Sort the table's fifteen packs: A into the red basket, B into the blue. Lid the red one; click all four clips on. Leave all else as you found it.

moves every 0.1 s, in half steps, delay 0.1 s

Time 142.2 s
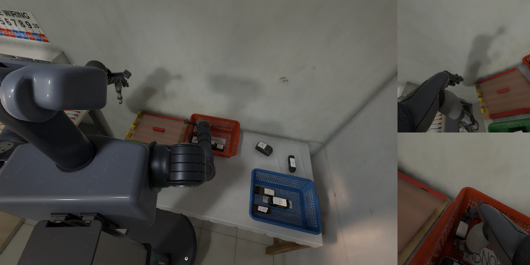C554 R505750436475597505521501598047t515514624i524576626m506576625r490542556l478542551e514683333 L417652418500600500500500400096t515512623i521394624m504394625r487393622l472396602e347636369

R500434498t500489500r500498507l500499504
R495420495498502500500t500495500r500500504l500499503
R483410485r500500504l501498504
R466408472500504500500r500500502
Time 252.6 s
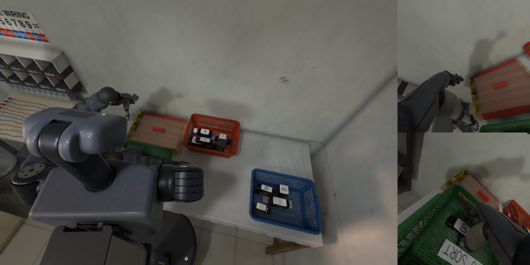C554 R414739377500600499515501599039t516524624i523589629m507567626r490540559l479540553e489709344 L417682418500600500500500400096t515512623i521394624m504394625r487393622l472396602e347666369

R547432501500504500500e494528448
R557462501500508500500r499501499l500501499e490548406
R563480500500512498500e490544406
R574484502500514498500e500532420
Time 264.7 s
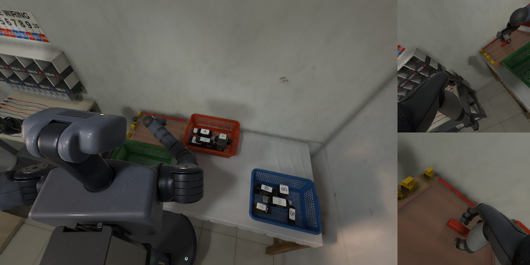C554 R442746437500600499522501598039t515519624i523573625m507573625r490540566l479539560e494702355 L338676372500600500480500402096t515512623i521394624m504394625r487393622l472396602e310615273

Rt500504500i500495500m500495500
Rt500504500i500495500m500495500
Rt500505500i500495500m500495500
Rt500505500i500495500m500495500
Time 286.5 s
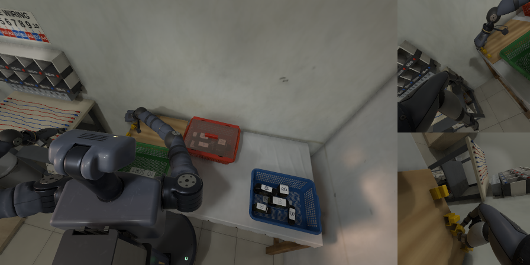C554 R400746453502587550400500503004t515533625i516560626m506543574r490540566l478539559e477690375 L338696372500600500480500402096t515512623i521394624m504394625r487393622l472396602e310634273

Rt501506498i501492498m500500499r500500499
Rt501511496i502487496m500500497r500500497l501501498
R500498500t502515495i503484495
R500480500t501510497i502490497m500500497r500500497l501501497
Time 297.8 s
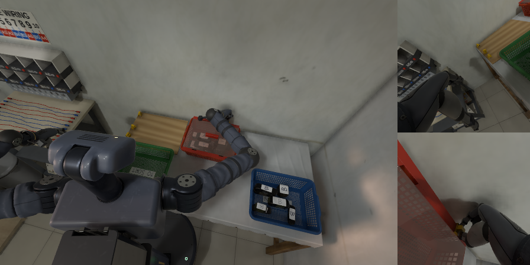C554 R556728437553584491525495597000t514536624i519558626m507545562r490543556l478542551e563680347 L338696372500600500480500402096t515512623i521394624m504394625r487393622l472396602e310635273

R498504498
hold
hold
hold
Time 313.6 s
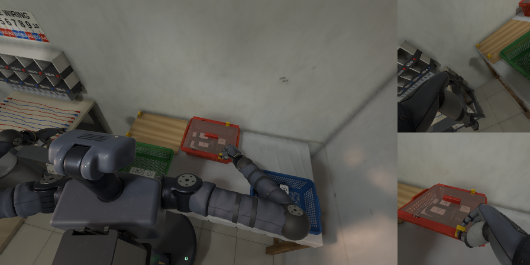C554 R541724375454586520528493596001t517536624i516559625m507545563r490543556l478542551e574646275 L338696372500600500480500402096t515512623i521394624m504394625r487393622l472396602e310635273

R502500500t500510497i502487496
hold
Ri502488496
hold
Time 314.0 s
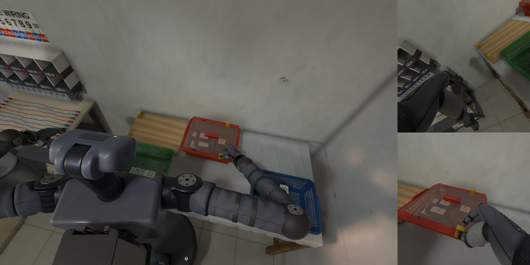C554 R541724375454586520528493596001t517536624i516559626m507545563r490543556l478542551e574646275 L338696373500600500480500402096t515512623i521394624m504394625r487393622l472396602e310635273

hold
R500494500
R500488500t500511496i502487495
hold
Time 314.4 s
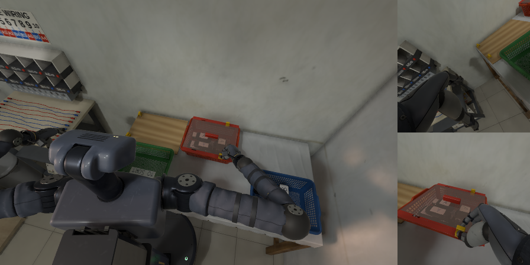C554 R541724375454586520528493596001t516536624i516559626m507545563r490543556l478542551e574645275 L338696372500600500480500402096t515512623i521394624m504394625r487393622l472396602e310635273

Rt500506498i501492497
Ri500493498
Rm500500501
hold
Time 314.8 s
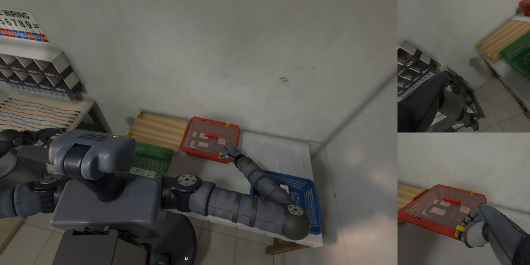C554 R541722375454586520528493596001t516536624i516559625m507545563r490543556l478542551e574644274 L338696372500600500480500402096t515512623i521394624m504394625r487393622l472396602e310635273

hold
hold
R500500500500498500500
R500502500500496498500
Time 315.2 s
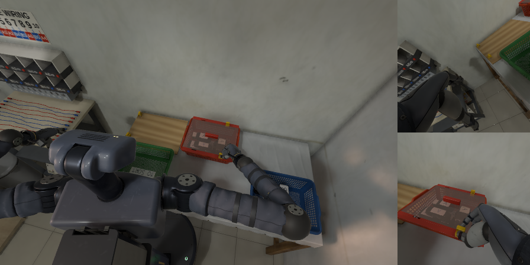C554 R541722375454586520528493596001t516536624i516559626m507545563r490543556l478542551e574644274 L338696372500600500480500402096t515512623i521394624m504394625r487393622l472396602e310635273

R502504500
hold
R500504500
R500506500
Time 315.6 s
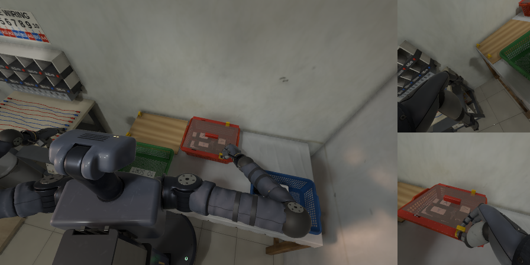C554 R541723375454587519526493596001t516536624i516559626m507545563r490543556l478542551e574643276 L338696372500600500480500402096t515512623i521394624m504394625r487393622l472396602e310635273

R500508500
R500510500
R500512498t500507498i501491497
R500500500t500509497i502489496
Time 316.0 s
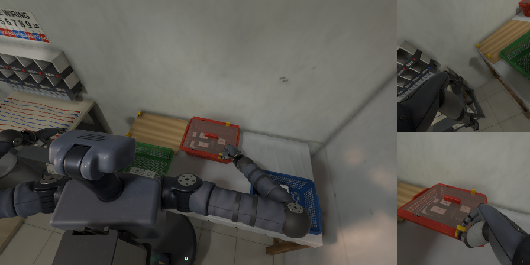C554 R541724375454587519526493596001t517536623i516559626m507545563r490543556l478542551e574644276 L338696372500600500480500402096t515512623i521394624m504394625r487393622l472396602e310635273

Ri502488496
Rm500500499
Ri502489496
R502500498
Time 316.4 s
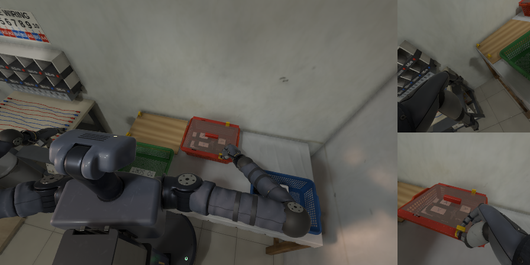C554 R541724375454587519526493596001t516536624i516559625m507545563r490543556l478542551e574644276 L338696373500600500480500402096t515512623i521394624m504394625r487393622l472396602e310635273

hold
R500500500
R498500498
R496500499502500500500
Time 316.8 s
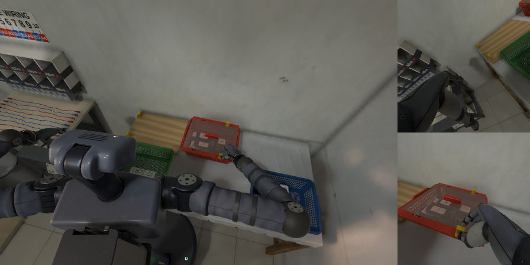C554 R541724375454587519526493596001t516536624i516559625m507545563r490543556l478542551e574644276 L338696373500600500480500402096t515512623i521394624m504394625r487393622l472396602e310635273

hold
hold
R500506500
R500510500
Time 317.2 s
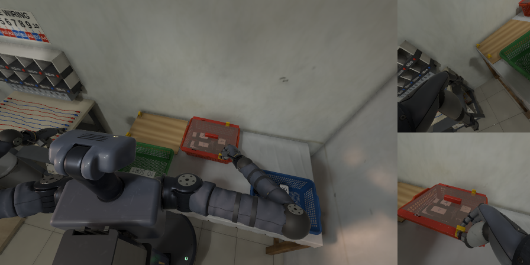C554 R540724375454587520527492596001t517536624i516559625m507545563r490543556l478542551e574645275 L338696372500600500480500402096t515512623i521394624m504394625r487393622l472396602e310635273

R500514500t500510497i502488496
R500500500t500512496i502485494
hold
hold
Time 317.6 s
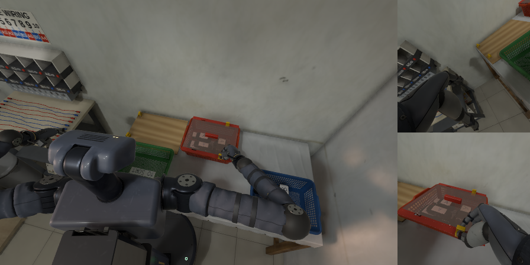C554 R540724375454587519526493596001t517536623i516559625m507545563r490543556l478542551e574645275 L338696372500600500480500402096t515512623i521394624m504394625r487393622l472396602e310635273

Rt500513496
hold
hold
R502500502
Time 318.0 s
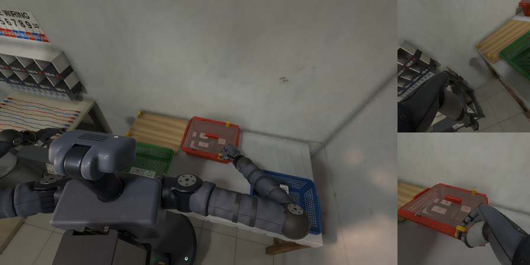C554 R540724375454587519526492596001t516536624i516559625m507545563r490543556l478542551e574645275 L338696372500600500480500402096t515512623i521394624m504394625r487393622l472396602e310635273

R508500500t500511497i502488496
R510498500
hold
R502502502
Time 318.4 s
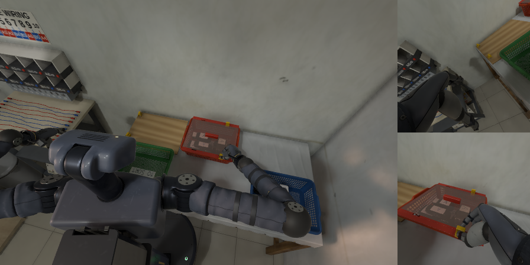C554 R542724375454587519526492596001t516536624i516559625m507545562r490543556l478542551e574643276 L338696372500600500480500402096t515512623i521394624m504394625r487393622l472396602e310635273

R502506502
R502508500
R500510500t500513495i502487495
R500500500t500515494i503484494
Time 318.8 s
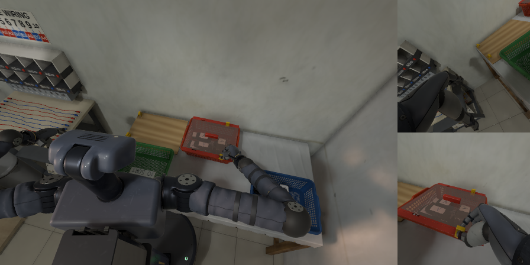C554 R542725375454587520526492596001t517536624i516559625m507545562r490543556l478542551e574644276 L338696372500600500480500402096t515512623i521394624m504394625r487393622l472396602e310635273

Rt500516494
Ri503483494
hold
R500500502
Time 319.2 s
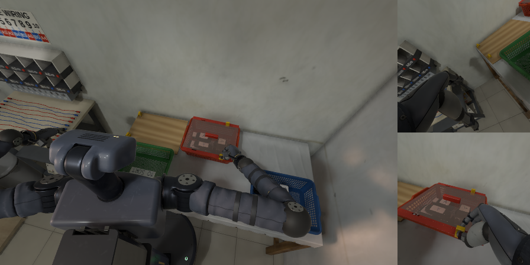C554 R542725375454587519526493596001t517536624i517558626m507545562r490543556l478542551e574644276 L338696372500600500480500402096t515512623i521394624m504394625r487393622l472396602e310635273

hold
hold
R500494500
R500486500
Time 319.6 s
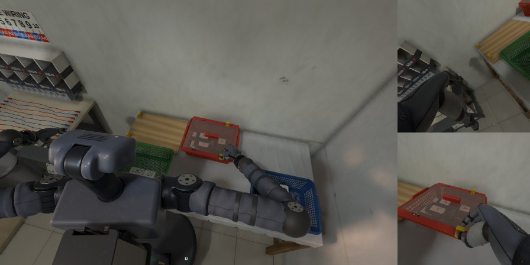C554 R542725375454587519527493596001t516536624i517558626m507545562r490543556l478542551e574644276 L338696372500600500480500402096t515512623i521394624m504394625r487393622l472396602e310635273

R500486502t500512496i502487495
Rt500507498i501492497
Rt500506498
Rm500500501
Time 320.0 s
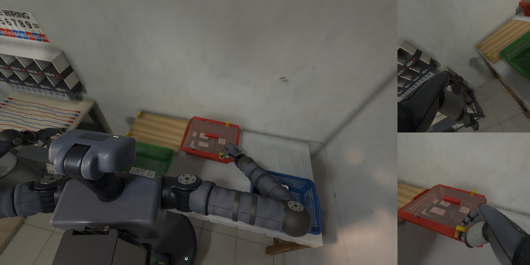C554 R542722375454587519526492596001t516536624i517559626m507545562r490543556l478542551e574642276 L338696372500600500480500402096t515512623i521394624m504394625r487393622l472396602e310635273

hold
hold
hold
R498500498498502500500
R495502497498508500500
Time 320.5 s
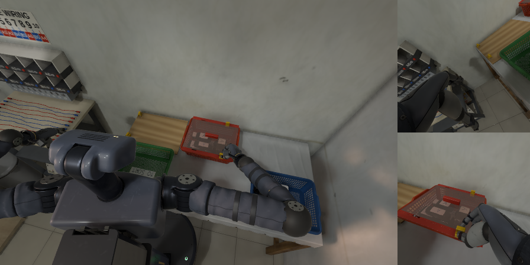C554 R542722375454587519527492596001t516535624i517558625m507545563r490543556l478542551e574642276 L338696372500600500480500402096t515512623i521394624m504394625r487393622l472396602e310635273

R498502500498512498500
R498500502500508498500
R500502502
R500506500
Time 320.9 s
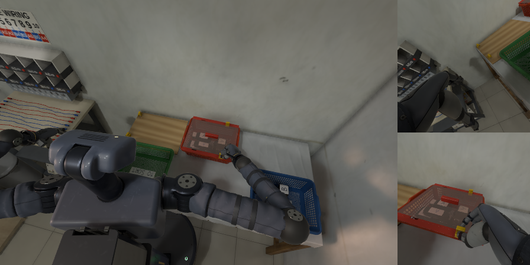C554 R541723375456587521532493594001t516535624i517558625m507545563r490543556l478542551e574648272 L338696372500600500480500402096t515512623i521394624m504394625r487393622l472396602e310635273

R500510500
R500510500
R500500500
Rt501509498i501490497
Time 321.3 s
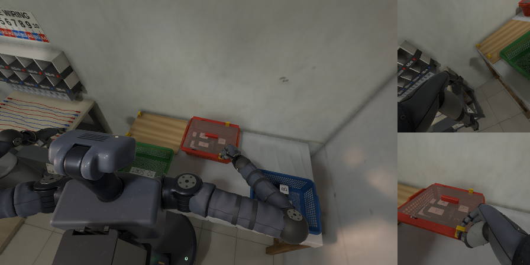C554 R541724375456587521532493594001t516536624i517559625m507545563r490543556l478542551e574649273 L338696372500600500480500402096t515512623i521394624m504394625r487393622l472396602e310635273

hold
hold
Rt500509497m500500499
hold
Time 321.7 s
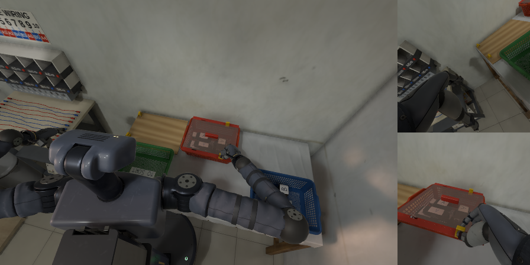C554 R541724375456587521532493594001t516536624i516559626m507545563r490543556l478542551e574649273 L338696372500600500480500402096t515512623i521394624m504394625r487393622l472396602e310635273

hold
Rt500506498i501492497
R500500502m500500501
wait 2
R502502500
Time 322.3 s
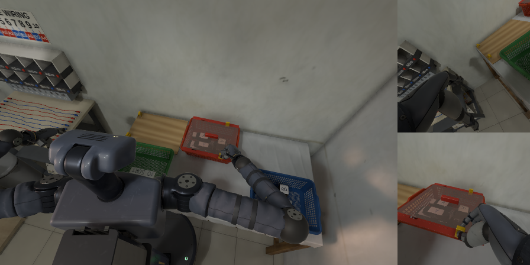C554 R541724375456587521532493594001t516535624i516559625m507545563r490543556l478542551e574649273 L338696372500600500480500402096t515512623i521394624m504394625r487393622l472396602e310635273

R500506500
R500510500
R500514500t499508497i501491497
R500500502t499510497i501488496
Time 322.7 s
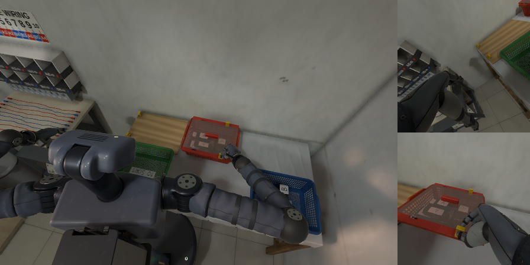C554 R541724375456587522532493594001t517536624i516559625m507545563r490543556l478542551e574649273 L338696372500600500480500402096t515512623i521394624m504394625r487393622l472396602e310635273

Rt499511497i502487496
Rm500500499
hold
Ri502487495
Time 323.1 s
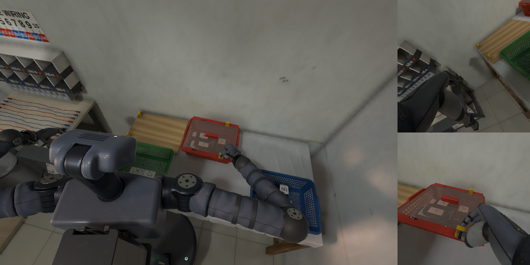C554 R541724376456587521532493594001t516536624i516559626m507545563r490543556l478542551e574649273 L338696373500600500480500402096t515512623i521394624m504394625r487393622l472396602e310635273

hold
R502502498
R501500494t501513496i502485495
R500500492t501514495i503483494
